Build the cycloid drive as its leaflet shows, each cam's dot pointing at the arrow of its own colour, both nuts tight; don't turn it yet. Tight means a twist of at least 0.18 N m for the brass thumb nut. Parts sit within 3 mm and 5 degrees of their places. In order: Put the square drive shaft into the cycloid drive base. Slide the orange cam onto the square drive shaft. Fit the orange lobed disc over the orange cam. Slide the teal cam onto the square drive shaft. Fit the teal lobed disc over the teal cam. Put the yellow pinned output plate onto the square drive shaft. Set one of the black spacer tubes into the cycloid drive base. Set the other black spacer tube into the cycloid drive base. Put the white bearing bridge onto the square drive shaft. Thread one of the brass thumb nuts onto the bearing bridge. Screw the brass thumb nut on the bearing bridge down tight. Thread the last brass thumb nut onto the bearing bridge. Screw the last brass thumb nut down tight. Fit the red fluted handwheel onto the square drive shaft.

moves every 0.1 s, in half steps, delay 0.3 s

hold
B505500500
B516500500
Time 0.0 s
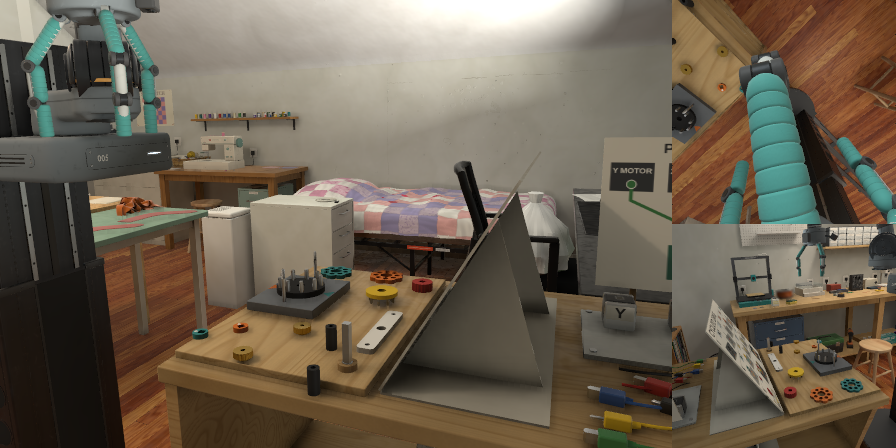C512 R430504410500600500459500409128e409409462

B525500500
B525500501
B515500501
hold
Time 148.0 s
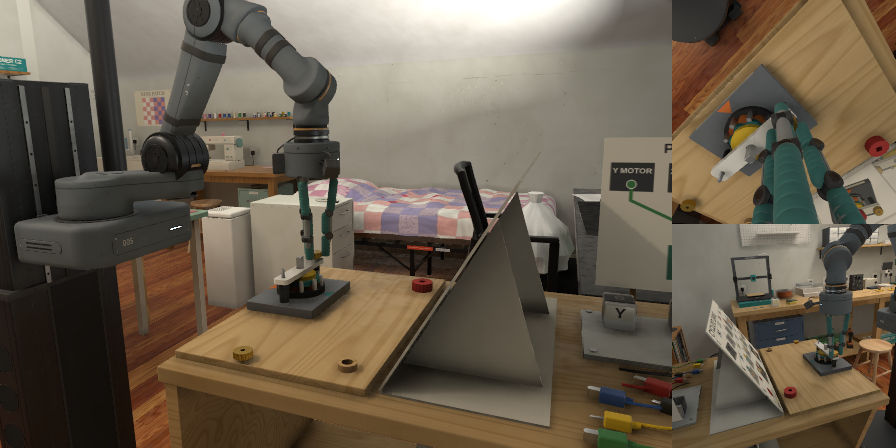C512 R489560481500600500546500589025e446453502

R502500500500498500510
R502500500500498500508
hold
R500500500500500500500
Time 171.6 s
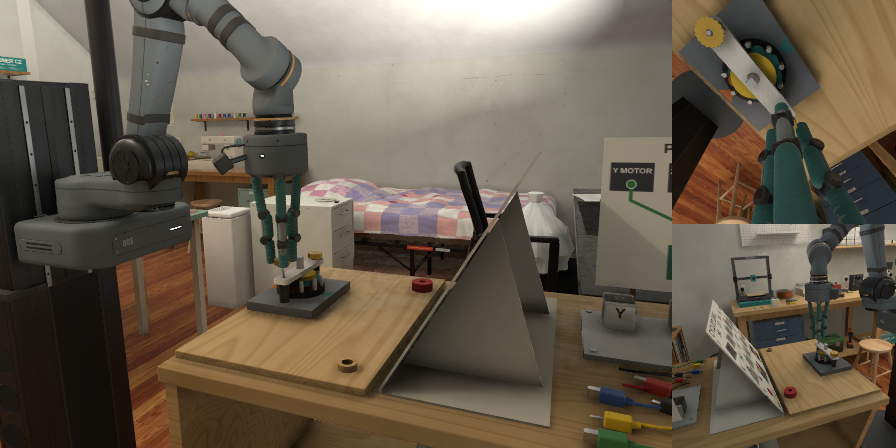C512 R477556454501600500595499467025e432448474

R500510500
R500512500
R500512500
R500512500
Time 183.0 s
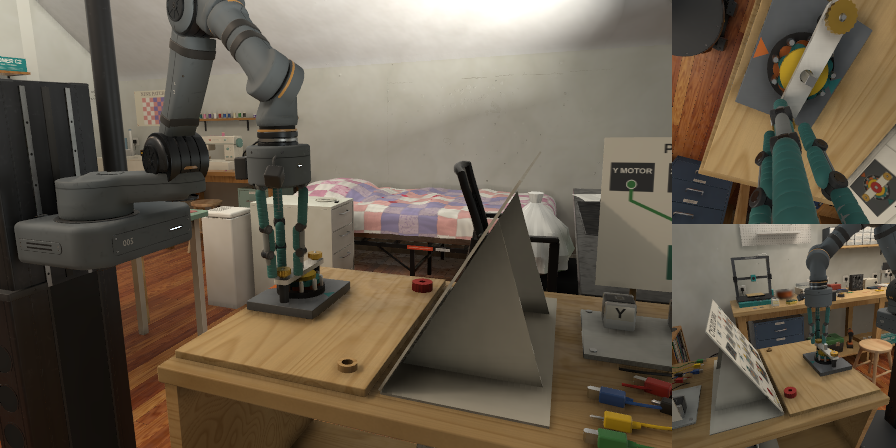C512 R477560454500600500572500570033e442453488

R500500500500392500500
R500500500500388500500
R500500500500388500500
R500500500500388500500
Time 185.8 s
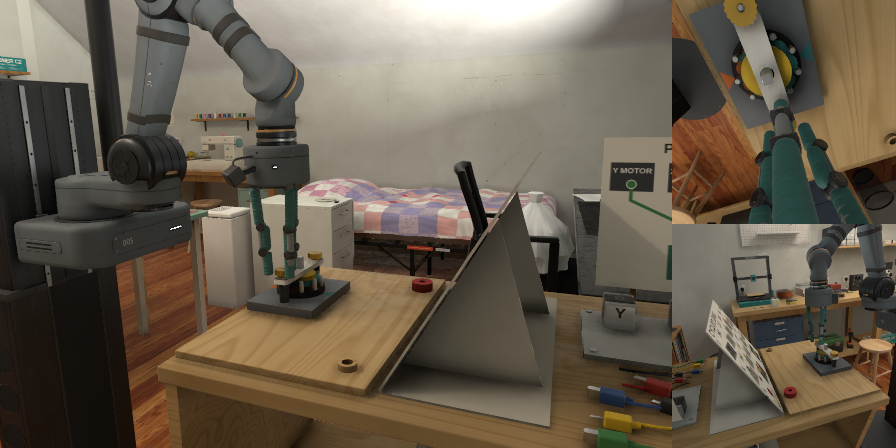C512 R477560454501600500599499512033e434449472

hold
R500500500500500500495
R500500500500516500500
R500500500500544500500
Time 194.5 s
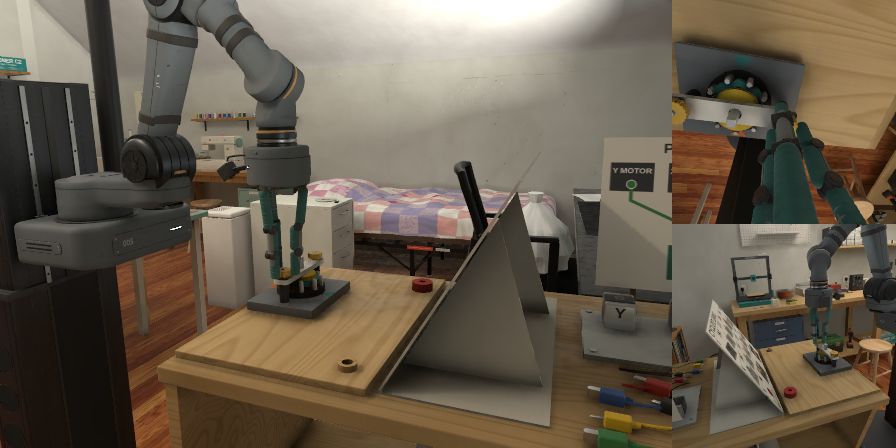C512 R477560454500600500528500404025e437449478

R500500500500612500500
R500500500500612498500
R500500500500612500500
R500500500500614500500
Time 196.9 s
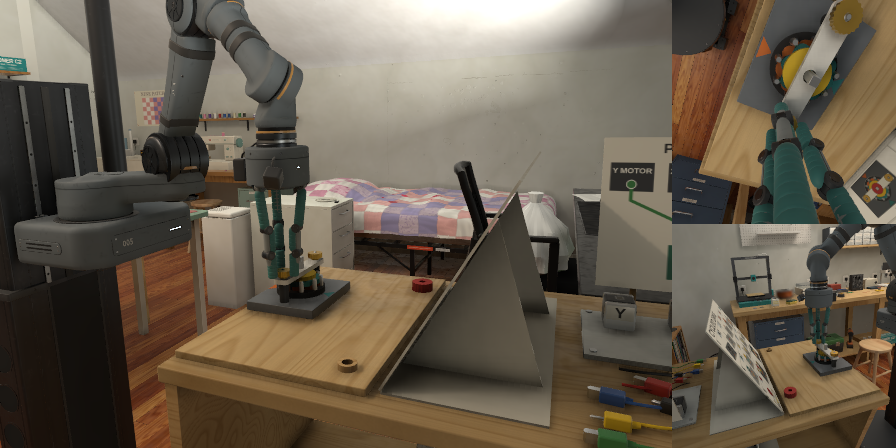C512 R477560454500600500572500569025e442453488

R498500498502494498500
R500500498500470500500
R500500500500442500500
R500500502500416500500
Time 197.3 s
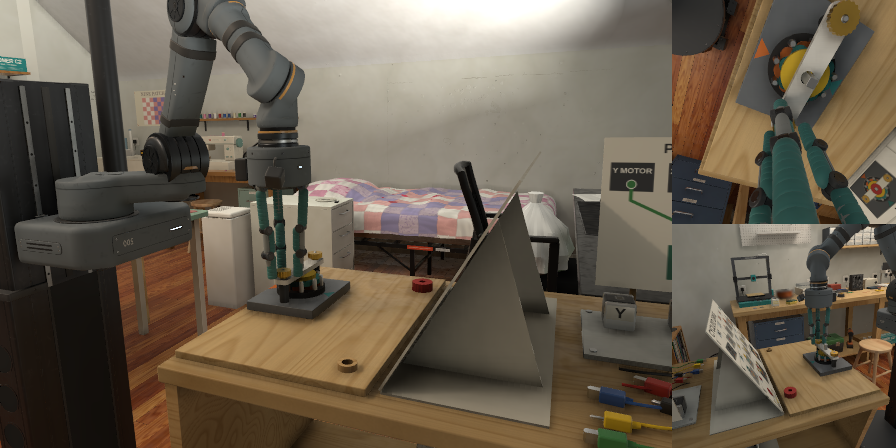C512 R477560454500600500572500570033e442453488

R500500500500396500500
R500500500500388500500
R500500500500388500500
R500500500500388500500
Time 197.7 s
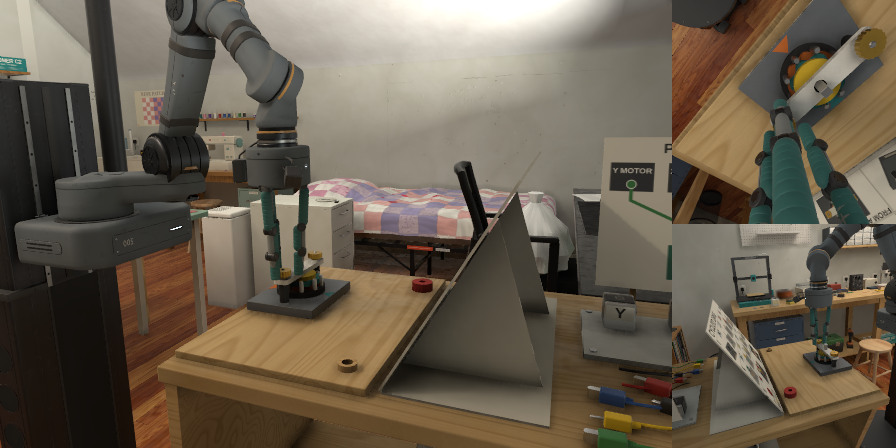C512 R477560454500600500529500596033e442452487

R500500498500388498500
R500500500500388498500
R498500500500388500500
R500500500500388500500
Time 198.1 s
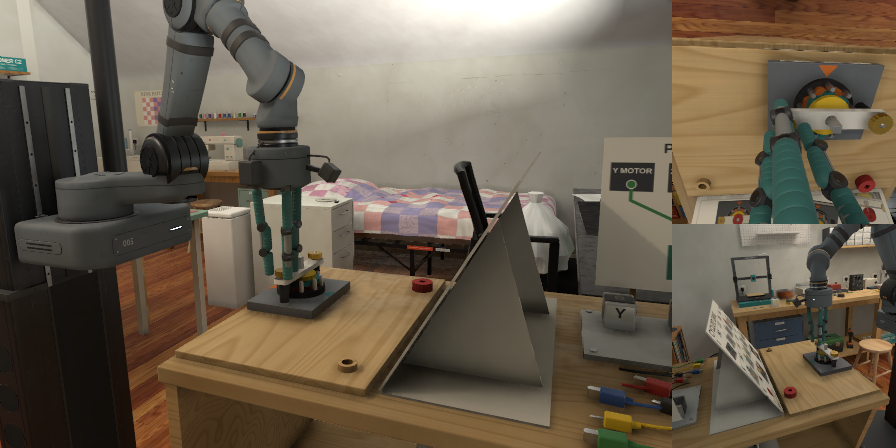C512 R477560454500600500446500584033e441451485

R500500500500388500500
R500500500500388500500
R500500500502388500500
R500500500502388500500
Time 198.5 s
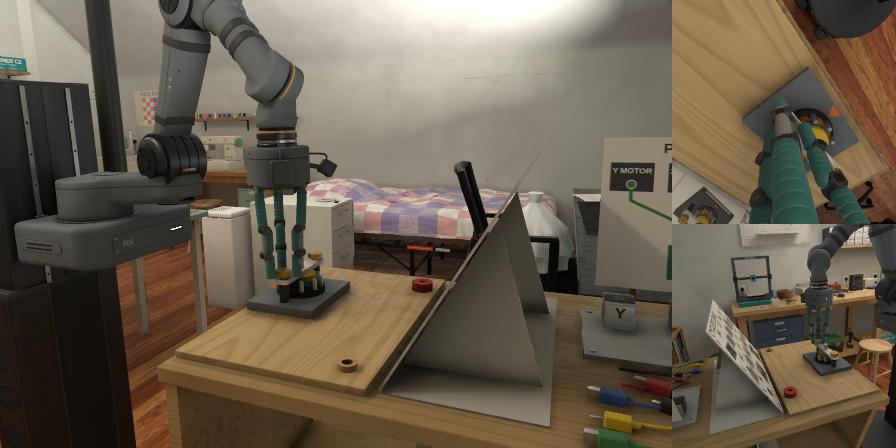C512 R477560454501600499401501513033e440450483

R500500500500388500500e498498494
R500500500500388500500
R500500502500388500500
R500500498500388500500
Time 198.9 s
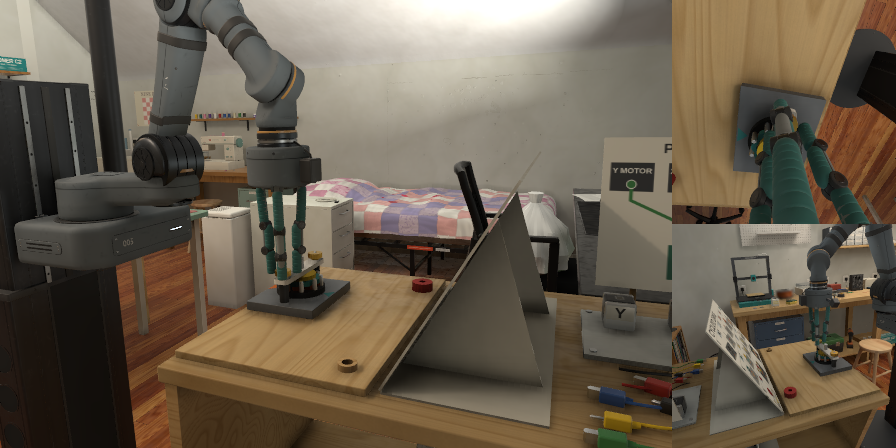C512 R477560454500600500426500433033e439450481

R500500498500388500500
R500500500500388500500
R500500500500388500500
R500500500502388500500
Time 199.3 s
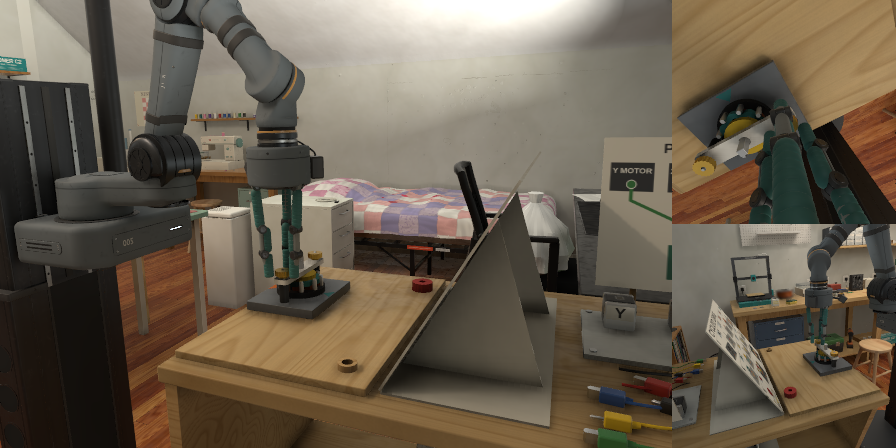C512 R477560454500600499503499400033e438449478

R500500500502388500500
R500500500500388500500
R500500500500392500500
R500500500500408500500
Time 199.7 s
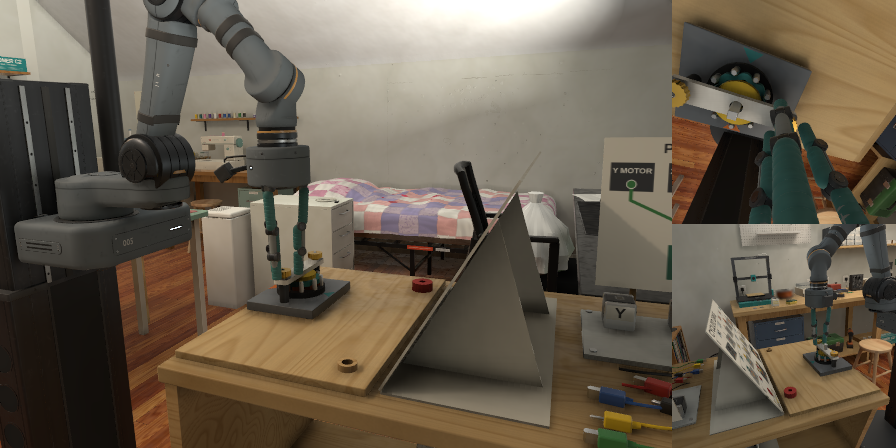C512 R477560454500600500578500437033e436449474

R500500500500428500482
R500500500500460500500
hold
hold
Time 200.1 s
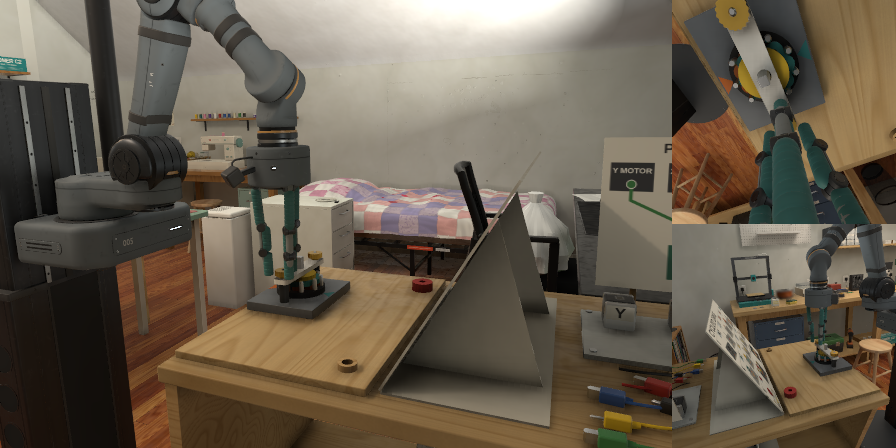C512 R477560454500600500600500508033e435449472

hold
hold
hold
hold
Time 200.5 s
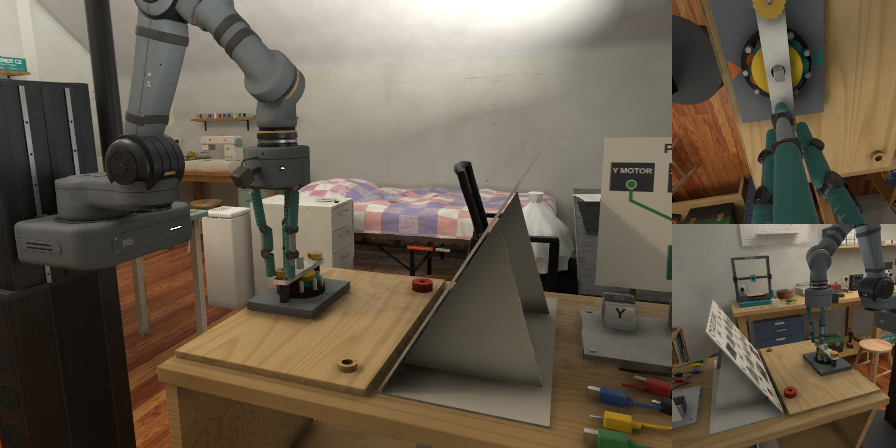C512 R477560454500600499598500519025e435449472

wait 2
R500500502502528498500
R500500502502562498500
R502500502500588500500
R502500502500606500500
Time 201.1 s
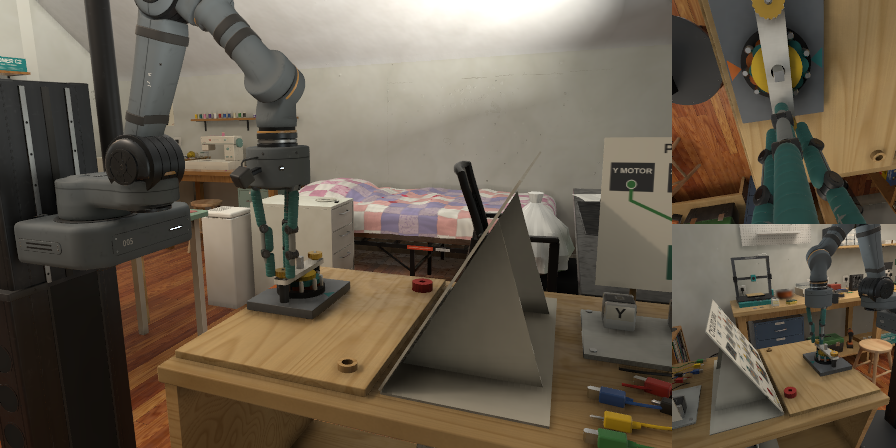C512 R477560454500600500599500511024e434449472

R502500502502614500500
R502500502502614500500e511502521
R502500500502614500500
R502500502500614500500
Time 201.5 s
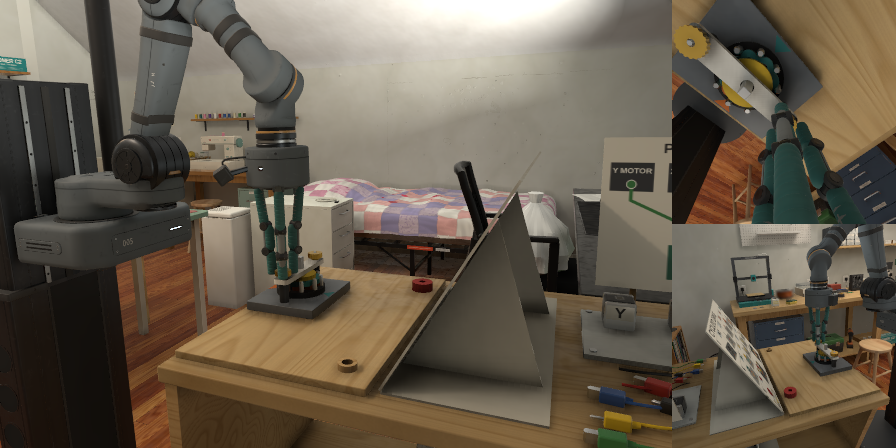C512 R477560454500600500579499439024e436449474

R502500500500616500500
R502500500500616500500
R502500500500614500500
R502500500500614500500
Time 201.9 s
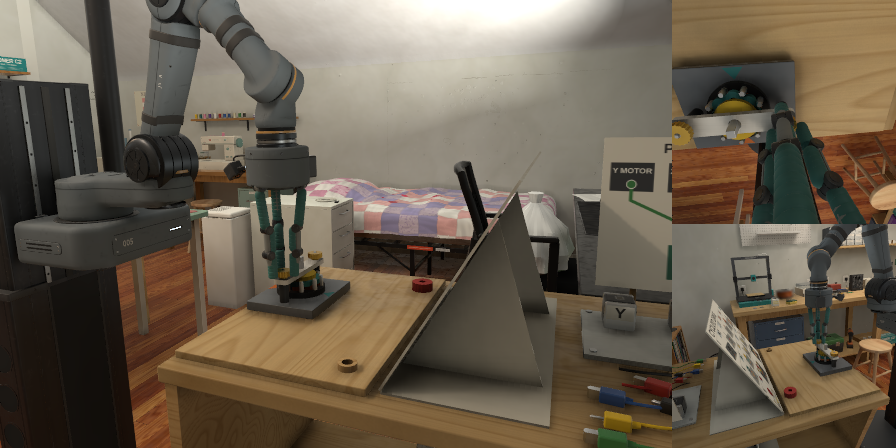C512 R477560454500600500504500400024e438449478

R502500500500616500500
R502500500500614500500
R502500500500614500500
R502500500500614500500
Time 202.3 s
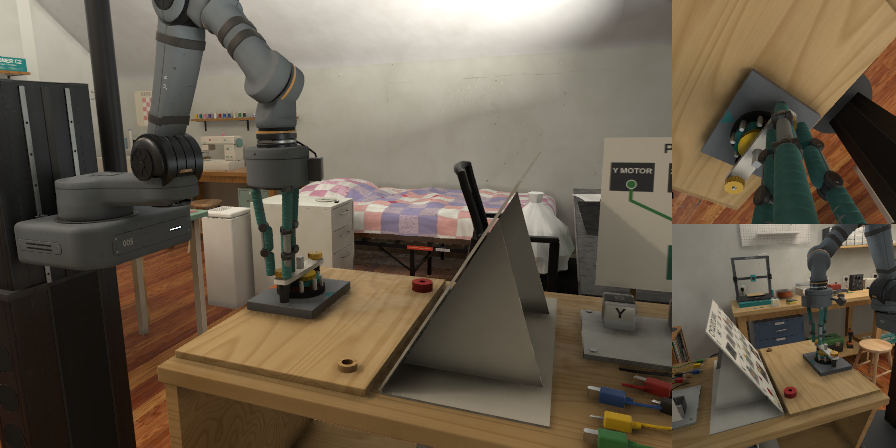C512 R477561454500600500425500434024e439450481

R502500500500614500500
R502500500500612500500
R502500500500592500500
R500500500500572500500
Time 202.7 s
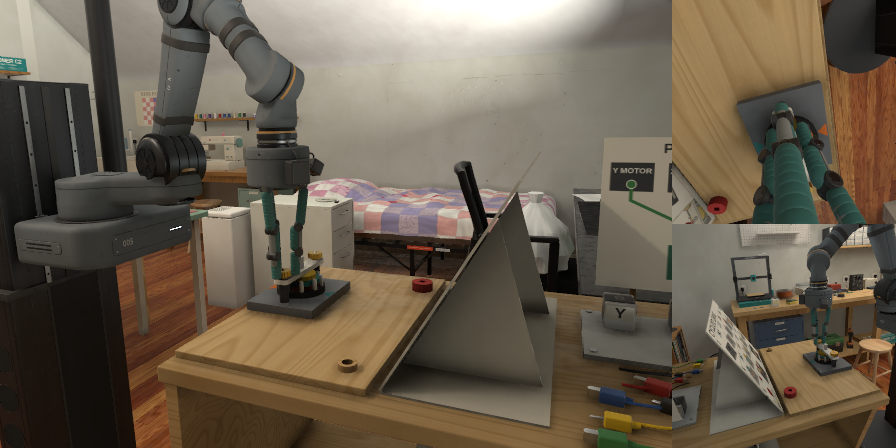C512 R477561454500600500401500515024e440451484

R500500500500564498500
R500500500500564500500
R500500502500564500500
R502500502500564500500
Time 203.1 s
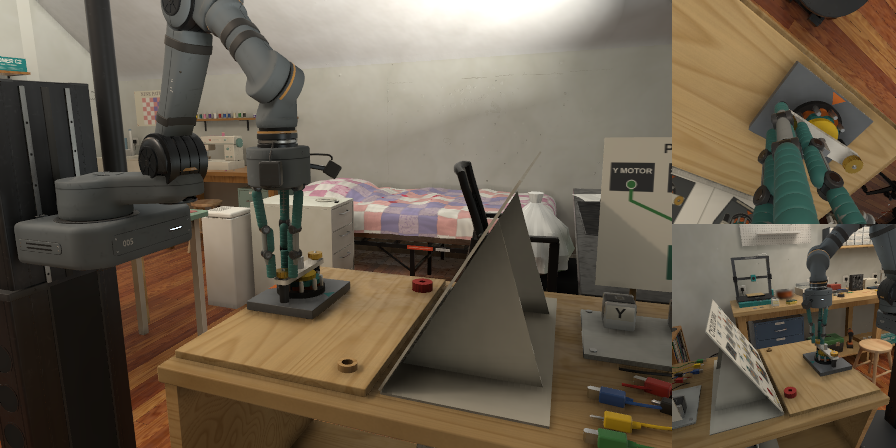C512 R477561454501600500426501567025e441451485

R502500502500564500500
R504500502502564500500
R504500500500562498500
R504500498500558500500
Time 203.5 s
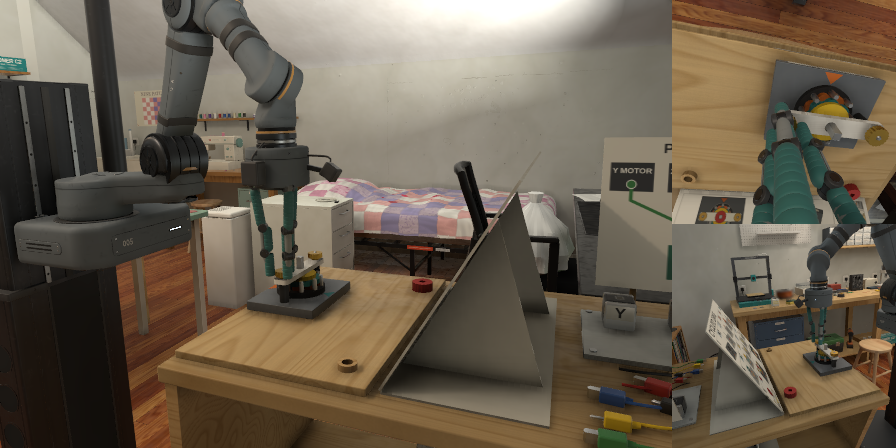C512 R477561454500600500463500593025e441452486

R502500500500538500500
R500500500500516500500
hold
hold
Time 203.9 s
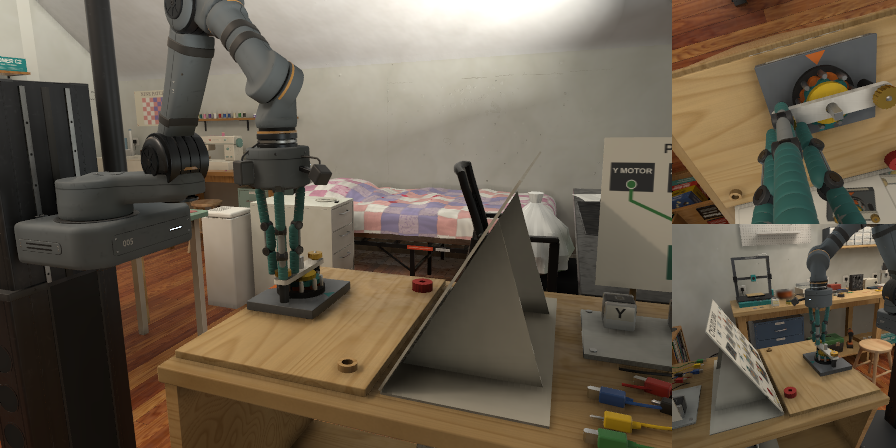C512 R477561454500600500499500600025e442452487

R500500500500500500510
R500500500500500500507
hold
R500500500
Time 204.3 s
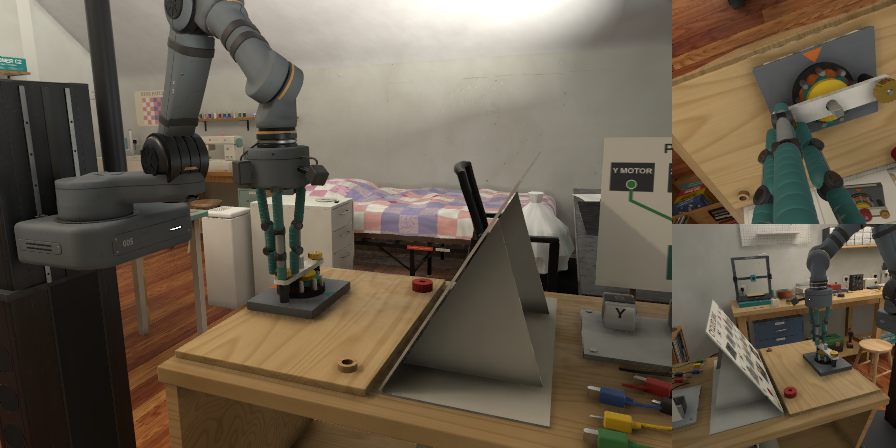C512 R477561454500600500501500600025e442452487

hold
hold
R500490500
R502480500
R508470503
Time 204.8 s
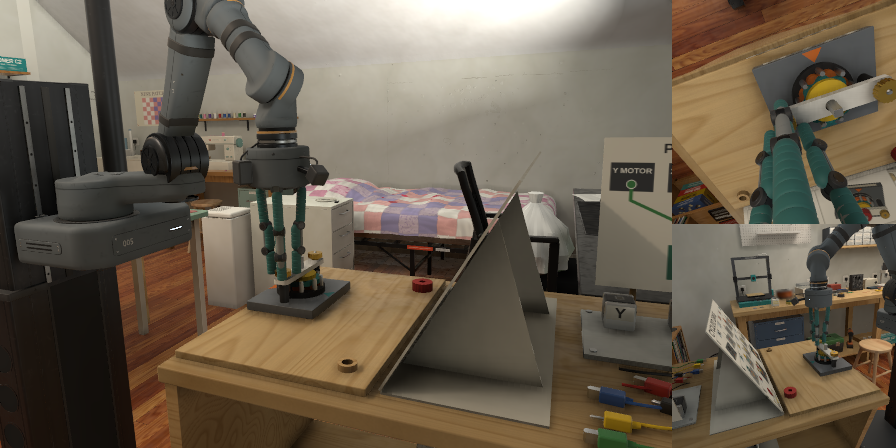C512 R477561454500600500501500600032e442452487

R518464507500496500504
R535468515500492500500
R555480522502488500508
R574500529502484500500
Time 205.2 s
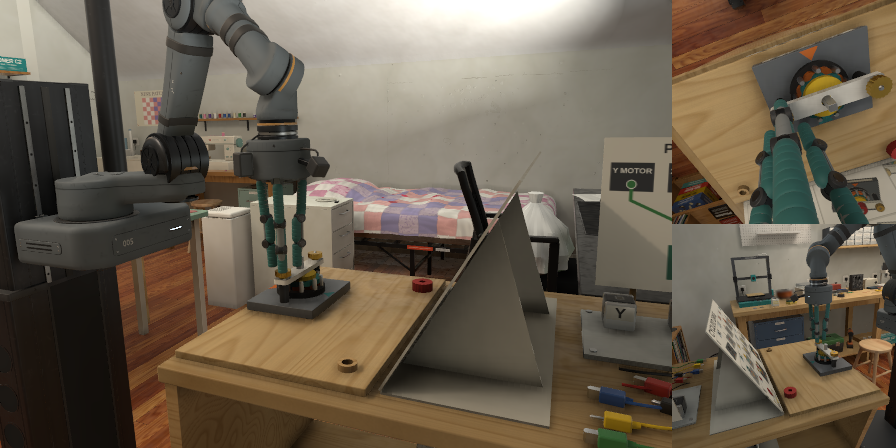C512 R478555455500600500501500600032e440451489

R590514532500480500506
R600522537500478500500
R601526539500478498507
R601530539500478498500
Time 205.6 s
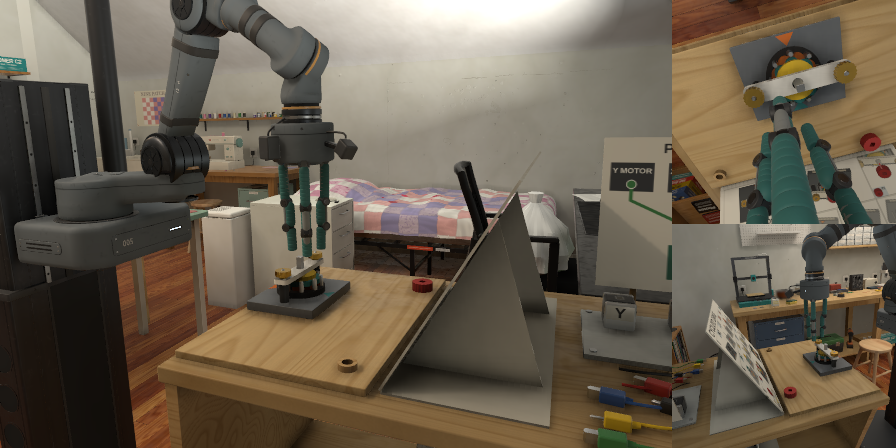C512 R492553460500600500490500600041e449454489

R601532539500478496500
R602534537500478496500
R598532535500480496500
R586530530500482496500
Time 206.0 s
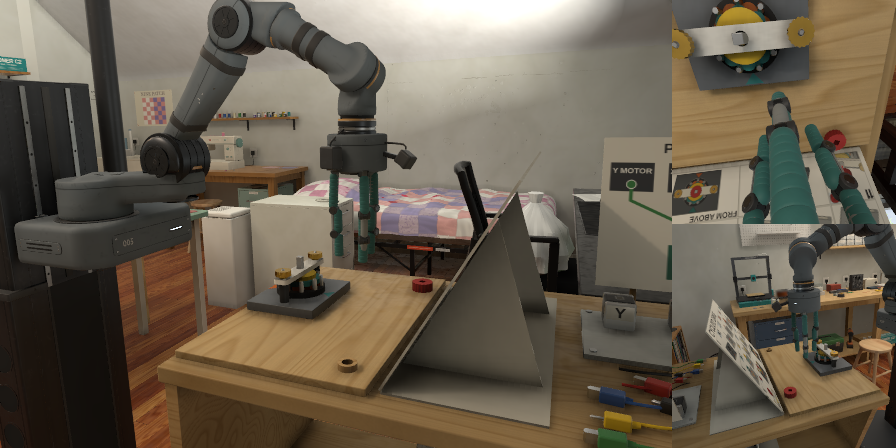C512 R514558468499600500473500596050e466465489

R568526525500484496500
R547518517500490496500
R529510510500494498500
R514504503
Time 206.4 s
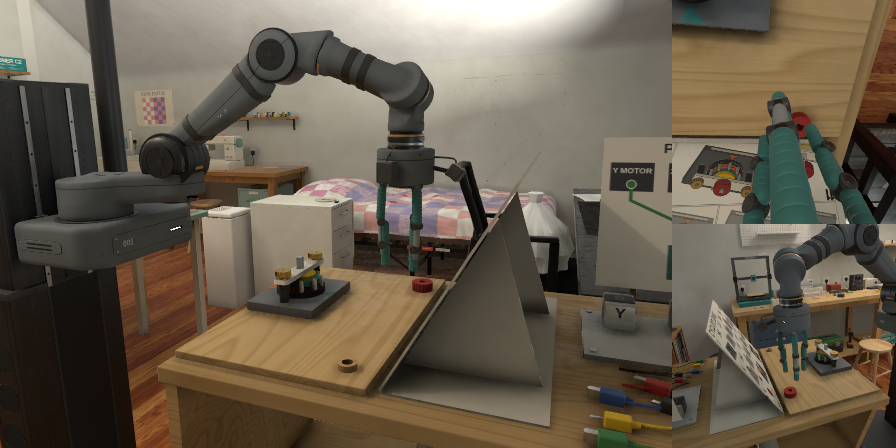C512 R534565476499600500460500591050e480478490

hold
hold
R500500498500500498500
hold
